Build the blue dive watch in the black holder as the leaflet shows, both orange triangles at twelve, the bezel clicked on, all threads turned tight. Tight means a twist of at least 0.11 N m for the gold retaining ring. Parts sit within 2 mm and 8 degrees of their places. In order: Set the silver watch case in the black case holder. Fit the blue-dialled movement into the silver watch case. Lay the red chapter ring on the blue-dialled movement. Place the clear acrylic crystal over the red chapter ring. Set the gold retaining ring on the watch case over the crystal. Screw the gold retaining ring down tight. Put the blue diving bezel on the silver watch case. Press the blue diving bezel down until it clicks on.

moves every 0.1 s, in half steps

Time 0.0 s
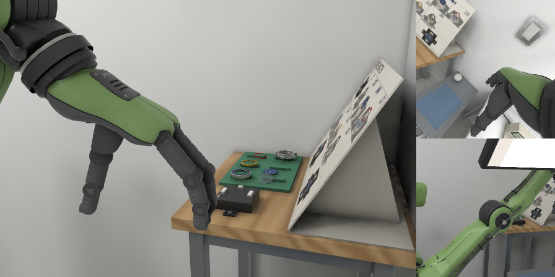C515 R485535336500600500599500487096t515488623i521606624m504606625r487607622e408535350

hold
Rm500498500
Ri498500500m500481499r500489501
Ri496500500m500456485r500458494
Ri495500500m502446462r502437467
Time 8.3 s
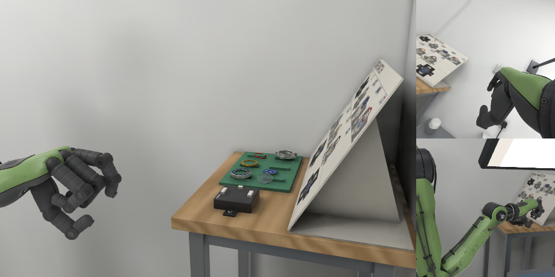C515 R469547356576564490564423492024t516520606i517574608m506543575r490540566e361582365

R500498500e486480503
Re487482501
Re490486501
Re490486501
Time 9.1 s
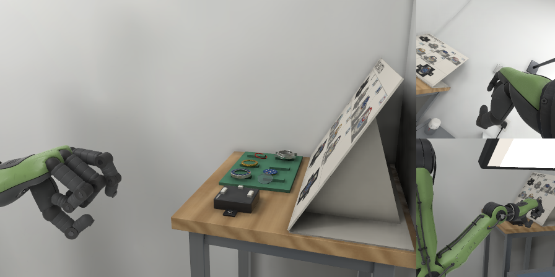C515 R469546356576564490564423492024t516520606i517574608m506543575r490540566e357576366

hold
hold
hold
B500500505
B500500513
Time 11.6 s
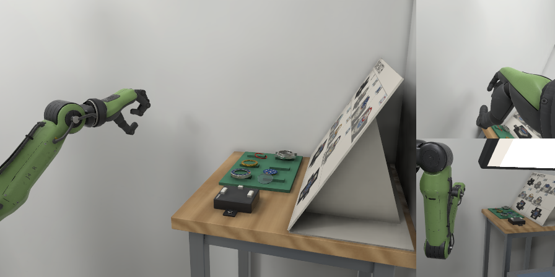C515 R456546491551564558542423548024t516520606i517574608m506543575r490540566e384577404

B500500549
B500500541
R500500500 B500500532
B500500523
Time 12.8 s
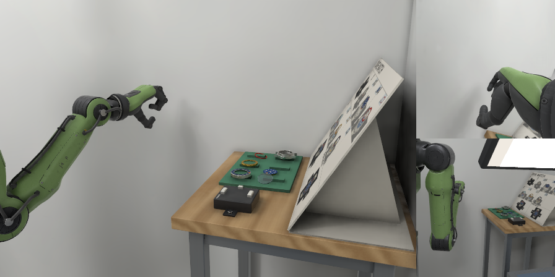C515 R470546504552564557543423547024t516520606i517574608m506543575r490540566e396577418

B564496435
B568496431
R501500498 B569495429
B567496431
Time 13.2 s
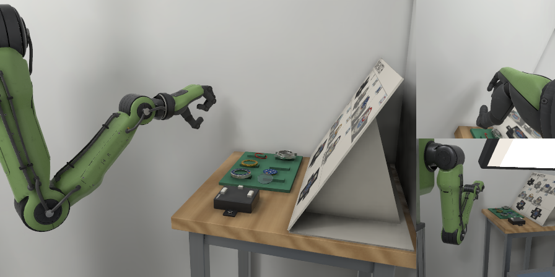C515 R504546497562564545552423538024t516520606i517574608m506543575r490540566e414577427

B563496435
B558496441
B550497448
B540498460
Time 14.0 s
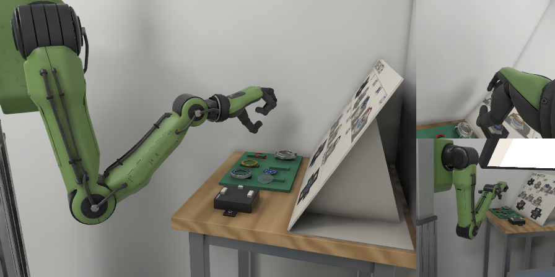C515 R538546482570564531559423526024t516520606i517574608m506543575r490540566e437577433

hold
hold
hold
R502500501
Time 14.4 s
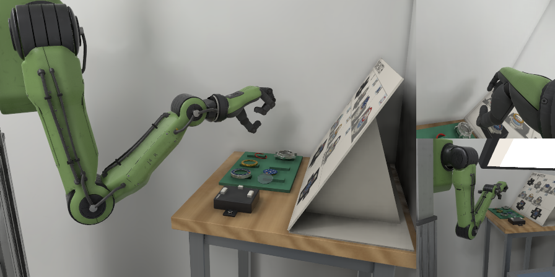C515 R537546482570564531559423526024t516520606i517574608m506543575r490540566e436577433

hold
hold
hold
hold
R500494500e500494500
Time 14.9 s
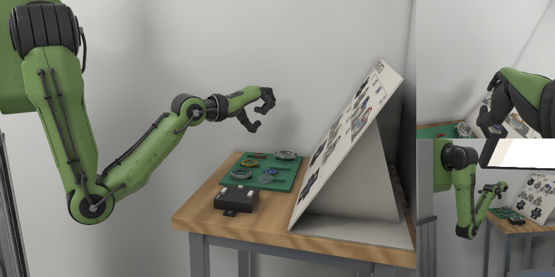C515 R537546482570564531559423526024t516520606i517574608m506543575r490540566e436577433

R500478500e500480500
R500462500e502464501
R500450500e503456502
R500446500e505454503
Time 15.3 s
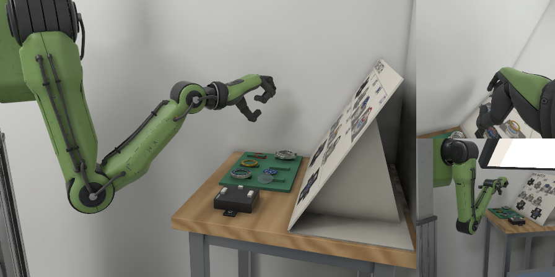C515 R537538482570564531559423526024t516520606i517574608m506543575r490540566e437570434

R500450500e503456502
R500462500e498458499
R500476500e491462496
hold
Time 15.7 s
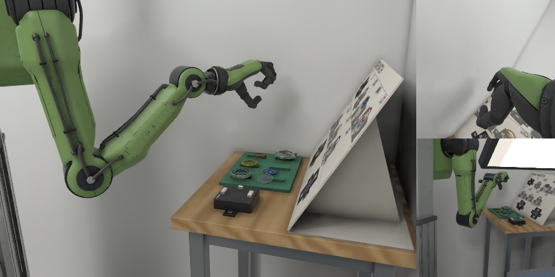C515 R537530482570564531559423526024t516520606i517574608m506543575r490540566e437562434

hold
hold
hold
hold
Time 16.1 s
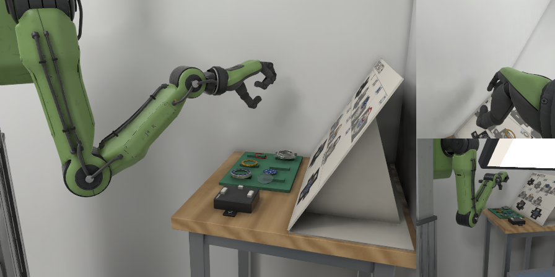C515 R537531482570564531559423526024t516520606i517574608m506543575r490540566e436561433

R516524505493500514500
R534548510489500528500
R542560513486502536500
R538558511485502538500
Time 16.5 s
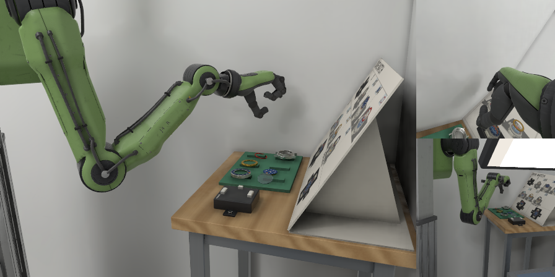C515 R543541484556579525573439531024t516520606i517574608m506543575r490540566e444560436

R532552506484502535500
R527546503484502535500
R522542500484502535500
R518538498486504536500
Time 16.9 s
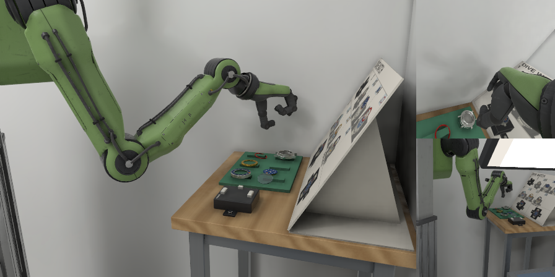C515 R548551484534593514586463535024t516520606i517574608m506543575r490540566e455556440

R516534498486504536500
R513530499484502535500
R512530500484502535500
R511532502485502533500
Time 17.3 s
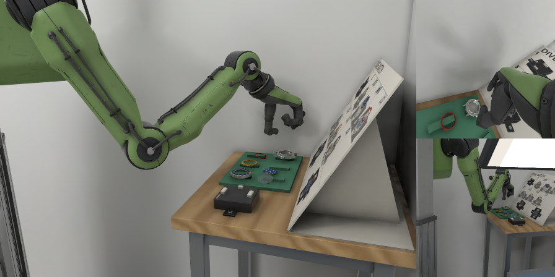C515 R549558483509599504593490536024t516520606i517574608m506543575r490540566e465551443

R509536504491500525500
R505536503496500514500
R502524501498500506500
hold
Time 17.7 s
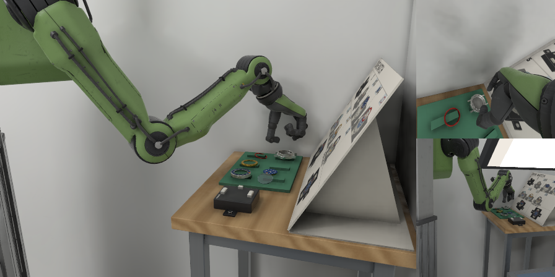C515 R550564484500600500593501536024t516520606i517574608m506543575r490540566e469548445

hold
hold
hold
R497522501
R496542502
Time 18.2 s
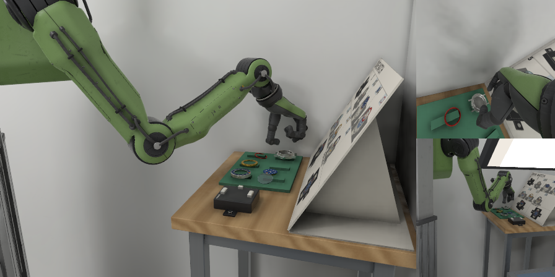C515 R550567484500600500593500536024t516520606i517574608m506543575r490540566e469549445

R496544502
R499530502
R500516500
hold
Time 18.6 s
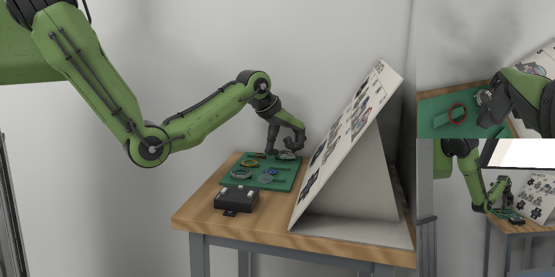C515 R550573484500600500593500536024t516520606i517574608m506543575r490540566e466550444

hold
Rt500503500i500496500
Rt501504500i501495500
Ri501495500
Rt500501500i500498500
Rt500502499i500498499m500500499r500500499
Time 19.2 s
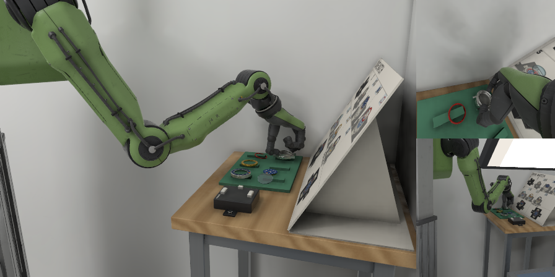C515 R550573484500600500593500536020t517522607i517570608m506543575r490540566e466550444

Rt500505499i501495498m500500497r500500497
R500498500t500507498i501493497
R500492500m500500497r500500497
R500482500t500508497i501491497m500500497r500500497
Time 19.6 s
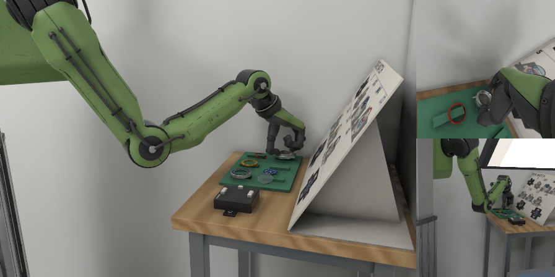C515 R550572484500600500593500536019t517522607i517570608m506543572r490540563e466550444

R500468500m500500497r500500497
R500460500m500500497r500500497
R500472500m500500497r500501497
hold
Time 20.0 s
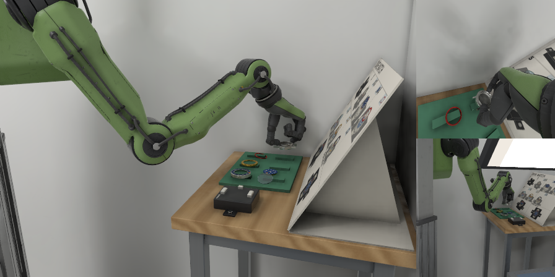C515 R550566484500600500593500536019t517523607i517570608m506544567r490541559e468549445

Rm500500497r500501498
hold
R499498502m500501497r500501498
R499496502
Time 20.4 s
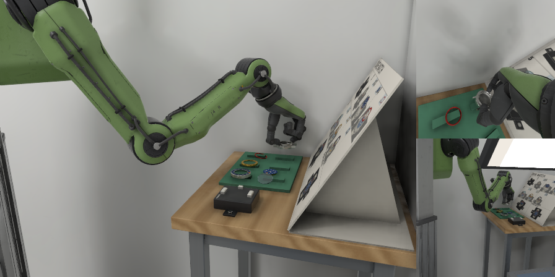C515 R550566484500600500593500536019t517523607i517570608m506544564r490542557e468549445

R500492500
Re500494500
R500496500
hold
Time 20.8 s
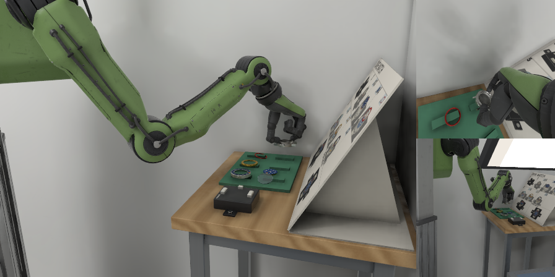C515 R550565484500600500593500536019t517523607i517570608m506545563r490542556e469548445

hold
hold
R488494461500506488500
R473490420503514478500
R460490397503518473500
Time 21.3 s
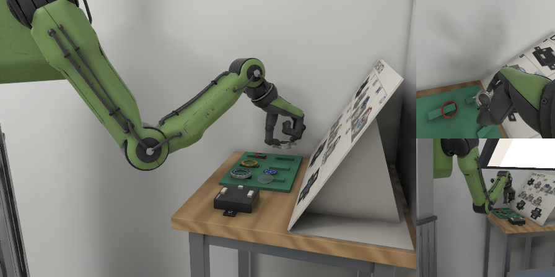C515 R548564476507600500595493532019t517523607i517570608m506545563r490542556e464552438

R458488400503518473500
R456490404502516475500
R453492407501512477500
R448494408500510481500
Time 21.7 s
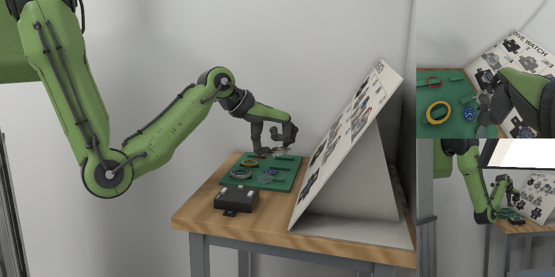C515 R539562456526597501595475521019t517523607i517570608m506545563r490542556e450556414

R445496409501508484500
R441498411502504487500
R442498414501500491500
R446498426499496497500
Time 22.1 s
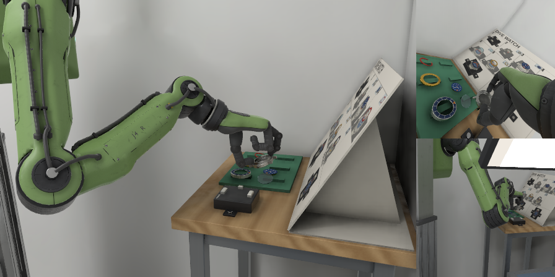C515 R527561437535594501592465517019t517523607i517570608m506545563r490542556e438544380

R455498437499494504500
R462500449499492509500
R467500459497490515500
R472502470495490518500
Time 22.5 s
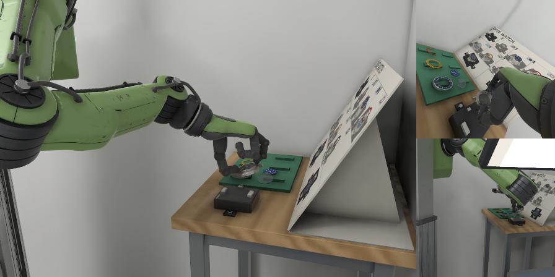C515 R519561426530595502593470523019t517523607i517570608m506545563r490542556e445512355

R477504480496490521500
R485510490496490524500
R490518501497490527500
R495528504500490526500
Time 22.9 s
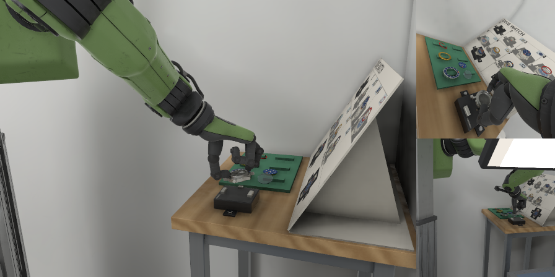C515 R514563424514599501594486531019t517523607i517570608m506545563r490542556e469478355

R499534504505490522500
R502524501506492516500
hold
hold
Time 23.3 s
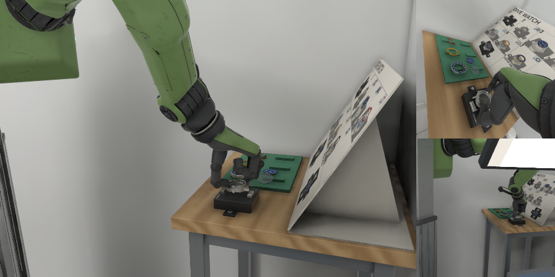C515 R514568424502600504593496536019t517523607i517570608m506545563r490542556e478469361

hold
hold
R500500500
hold
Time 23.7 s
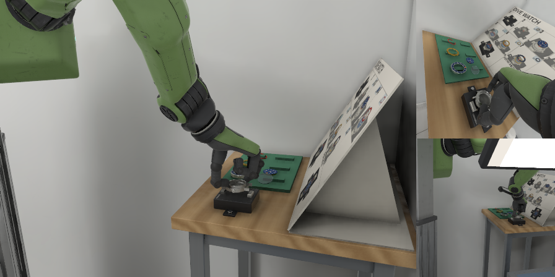C515 R514568424502600504593496536019t517523607i517570608m506545563r490542556e478469361

hold
hold
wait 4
R499504502499500502500
R497508501498498506500
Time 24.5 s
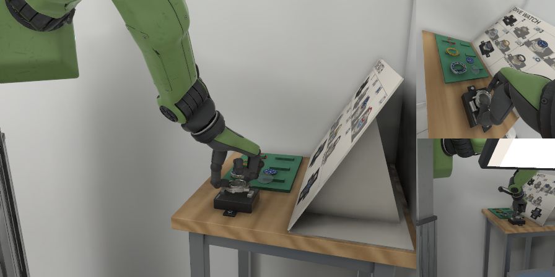C515 R514568424502600504593497536019t517523607i517570608m506545563r490542556e478469362

R500508500500498507500
R500508500501500506500
R500506500501500506500
R500504500
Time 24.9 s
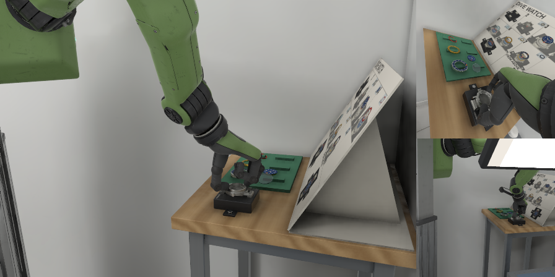C515 R514570424498600504593501536019t517523607i517570608m506545563r490542556e481467364

hold
R499504502
hold
R499500502502500501500
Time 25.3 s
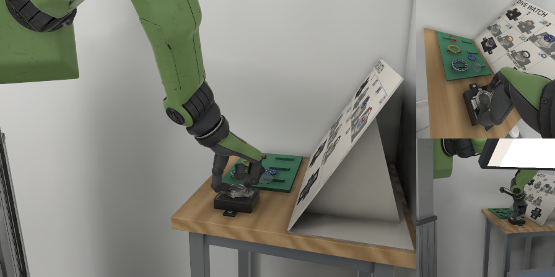C515 R514571424497600504593501536019t517523607i517570608m506545563r490542556e482467365

hold
hold
Rt500506498i501493498r500501500
Rt500502499i500498499r500501500
Rt500499500i500501500r500499500
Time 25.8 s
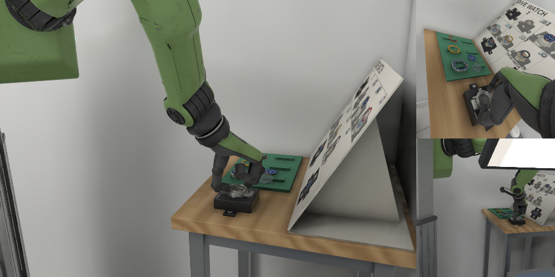C515 R514571424496600505593502536020t517523607i517570608m506545563r490543556e482467365

Rt500497500i500502500r500499500
Rt500496500i500504500
Rt500498500m500499502r500500502
Rm500499506r500499505
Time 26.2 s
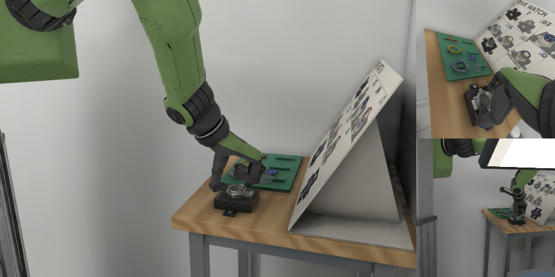C515 R514571424496600505593502537024t517519607i517574608m506544564r490542557e482467365

Rr500498506
R498498499498500499500m500500506r500499506
R494484498493504488500m500500505r500499505
R487468498490510479500m500500504r500500503
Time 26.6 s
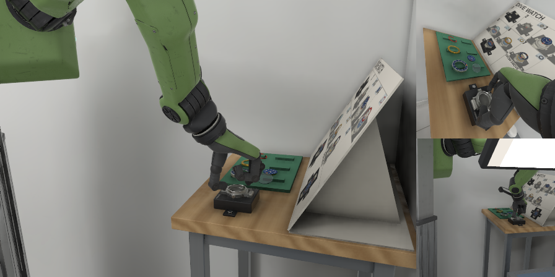C515 R513569424501600502594498535024t517520607i517574608m506543572r490540565e481467364

R477462495488512478500
R475466491487512484500m500500501r500500501
R483480493489508491500m500500501
hold
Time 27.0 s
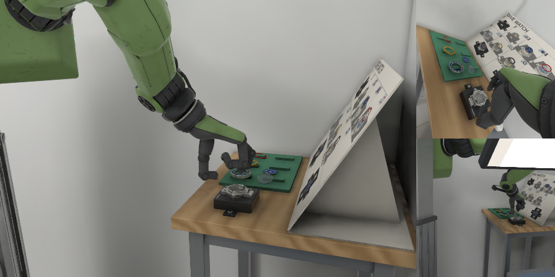C515 R509563422512599494595491529024t517520607i517574608m506543574r490540566e474473359

hold
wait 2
R500500500
hold
hold
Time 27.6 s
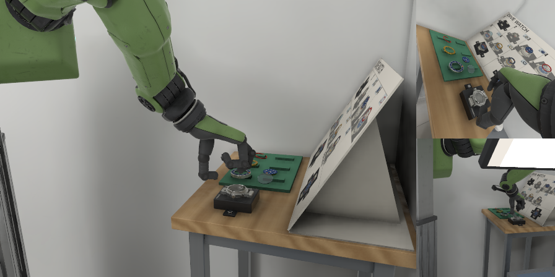C515 R510563422512599494595491529024t517520607i517574608m506543574r490540566e474473358

R500504500
R500512500e497514498
R500518500e498520499
R501514503e500514500
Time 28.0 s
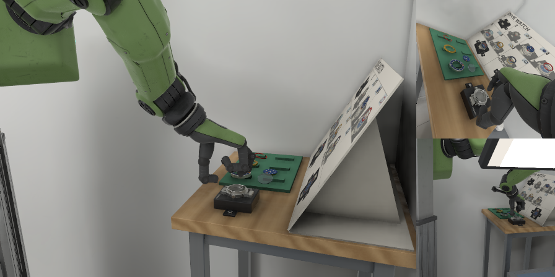C515 R510565422512599494595491529024t517520607i517574608m506543574r490540566e473475358

Re502504501
hold
hold
hold
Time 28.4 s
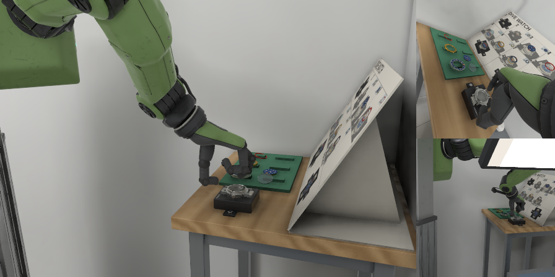C515 R510566422512599494595490529024t517520607i517574608m506543574r490540566e474476358

R504498498501502498500i500499500
R521488490505508489500t500504500i500496500
R542480484507516478500e404602453
R551478484509522472500t500504500
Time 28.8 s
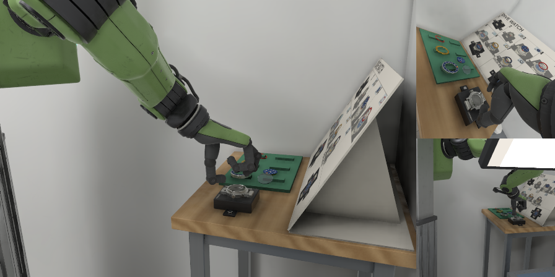C515 R514564421519598496596483523020t517522607i517571608m506543574r490540566e464485353

R555482493509524475500t500502499i500498499r500500499
R557490509509524479500t500501500i500499500r500501500
R555494522507524486500t500500499i500497499r500500499
R551496539509522494500t501500500i500501500r500500501
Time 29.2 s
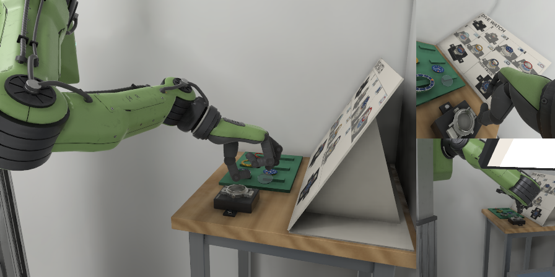C515 R526561421532595497595468505017t517524606i517569607m506543574r490541566e445522359

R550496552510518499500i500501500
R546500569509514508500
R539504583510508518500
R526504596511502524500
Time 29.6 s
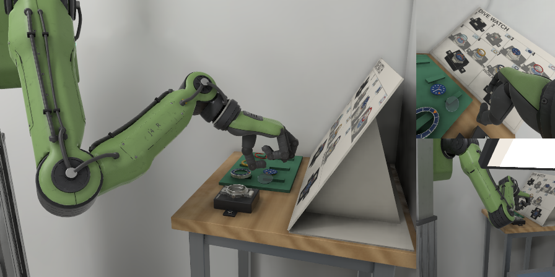C515 R535562435526596500596474492017t518524606i517570607m506543574r490540567e448550389

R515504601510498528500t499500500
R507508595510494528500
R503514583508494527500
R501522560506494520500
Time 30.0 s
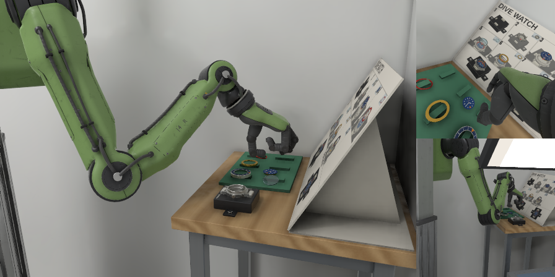C515 R536564455506599508600494494017t517525606i517570607m506543574r490540567e457557418

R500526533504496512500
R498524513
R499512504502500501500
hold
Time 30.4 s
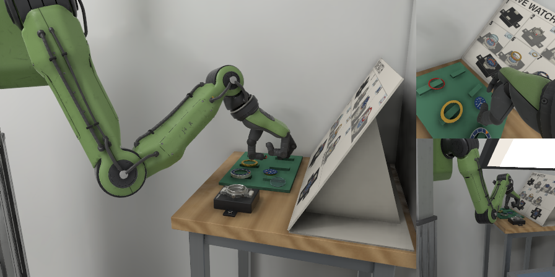C515 R536568459501600510600500496017t517525606i517570607m506543574r490540567e457558423

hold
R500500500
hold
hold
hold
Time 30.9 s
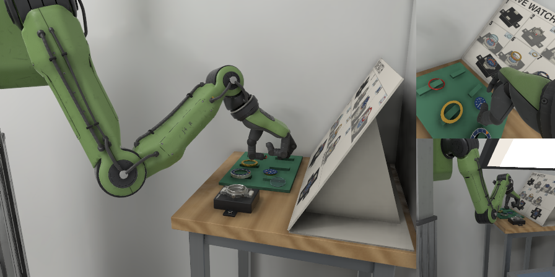C515 R536568459501600510600500496017t517525606i517570607m506543574r490540567e457558423

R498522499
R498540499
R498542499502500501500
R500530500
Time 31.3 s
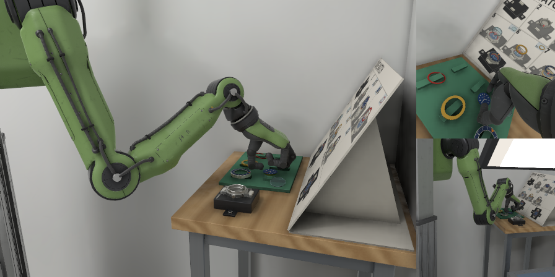C515 R536575459500599510600500496017t517525606i517570607m506543574r490540567e454559422

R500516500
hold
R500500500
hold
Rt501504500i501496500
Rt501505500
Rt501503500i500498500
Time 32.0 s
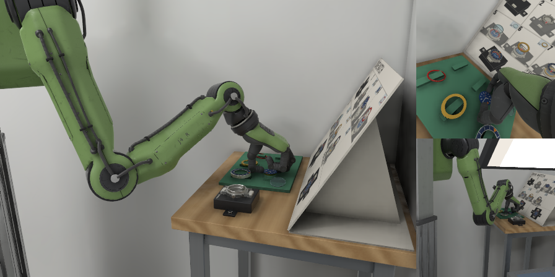C515 R536576459500599511600500496015t517526607i518568608m506543574r490540567e453559421

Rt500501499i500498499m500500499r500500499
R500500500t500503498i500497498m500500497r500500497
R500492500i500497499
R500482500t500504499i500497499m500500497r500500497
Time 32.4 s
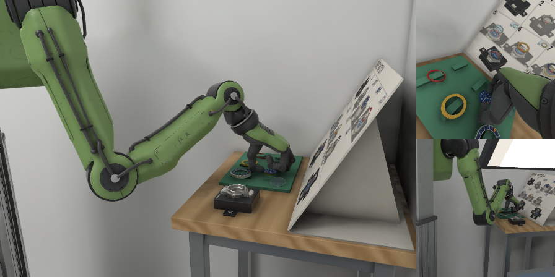C515 R536576459500599511600500496015t517526606i517568607m506543572r490540564e453559421

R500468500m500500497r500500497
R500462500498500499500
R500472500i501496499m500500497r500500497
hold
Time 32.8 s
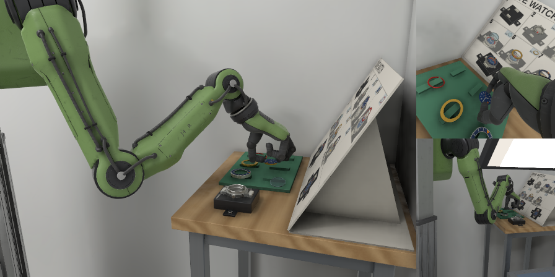C515 R536569459501600510600499496014t517526606i517568607m506543568r490540561e456558422

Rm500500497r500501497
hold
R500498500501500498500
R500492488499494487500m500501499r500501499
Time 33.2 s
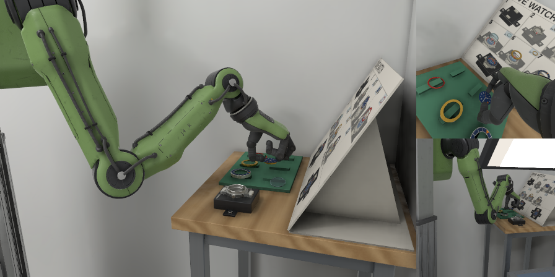C515 R536569459502599510600498496014t517526606i518568608m506544565r490541558e456558422

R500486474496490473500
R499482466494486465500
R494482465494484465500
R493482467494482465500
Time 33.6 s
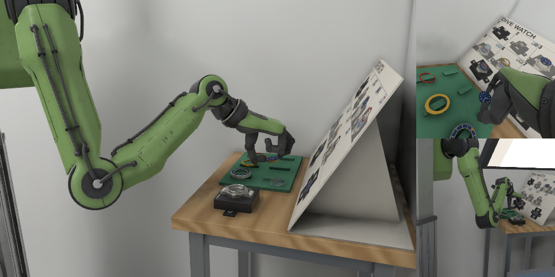C515 R536565452525597507597475507015t517526606i518568608m506544565r490542557e448558410

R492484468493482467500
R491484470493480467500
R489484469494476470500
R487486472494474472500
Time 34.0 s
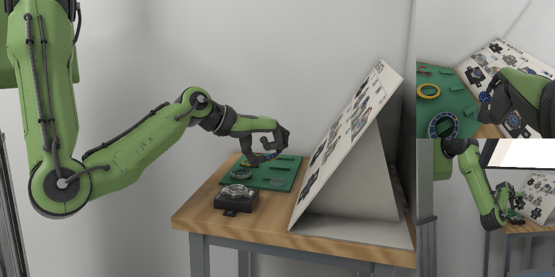C515 R535561445545589508586454523015t517526606i518568608m506544565r490542557e440553391

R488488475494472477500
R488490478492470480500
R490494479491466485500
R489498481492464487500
